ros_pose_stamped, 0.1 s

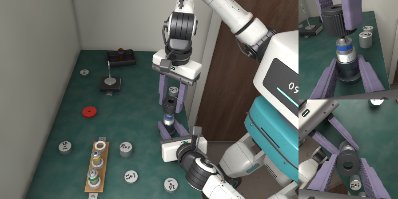R 397 -179 927, 0 0 -100, 58 -82 0, 49. L 397 -180 829, -9 -93 -35, -100 10 0, 42. Base. Camera 657 290 1428, -27 -69 -67, -94 33 4
right_pose: {position: {x: 0.3970, y: -0.1793, z: 0.9269}, orientation: {x: 0.953, y: 0.304, z: 0.001, w: 0.000}}
right_gripper: {position: 0.0494}
left_pose: {position: {x: 0.3966, y: -0.1802, z: 0.8287}, orientation: {x: 0.551, y: -0.607, z: 0.384, w: 0.424}}
left_gripper: {position: 0.0416}
base: {forward: 0.0000, left: 0.0000, turn_left: 0.000}

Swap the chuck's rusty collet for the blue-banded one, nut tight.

right_pose: {position: {x: 0.3967, y: -0.1802, z: 0.9218}, orientation: {x: 0.953, y: 0.303, z: 0.001, w: 0.000}}
right_gripper: {position: 0.0395}
left_pose: {position: {x: 0.3966, y: -0.1802, z: 0.8297}, orientation: {x: 0.551, y: -0.607, z: 0.385, w: 0.424}}
left_gripper: {position: 0.0314}
